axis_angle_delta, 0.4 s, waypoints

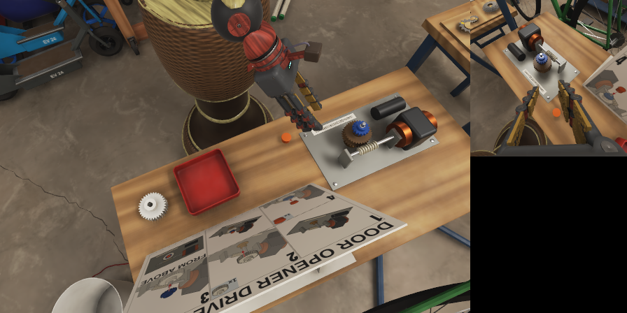R 479 -119 112, 53 25 -81, 44 -90 1, 45. Camera 601 -447 643, -31 24 -92, 73 68 -7

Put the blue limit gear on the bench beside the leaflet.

position: 5.6 4.1 3.0; rotation: -0.37 0.50 0.79 26.6
